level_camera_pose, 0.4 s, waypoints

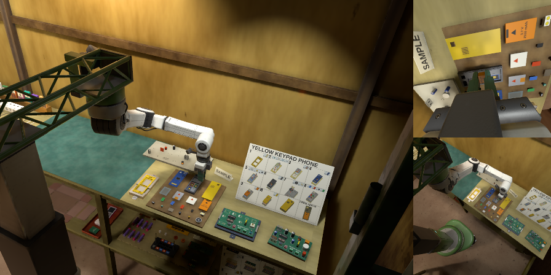R 49 1145 1288, 0 100 0, -40 0 -92, 14. Base. Camera 2084, 4 57 82, 100 -7 0
R512786572500600500460500408014 B500500500

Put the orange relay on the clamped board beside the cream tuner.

R535786543500600500460500408009
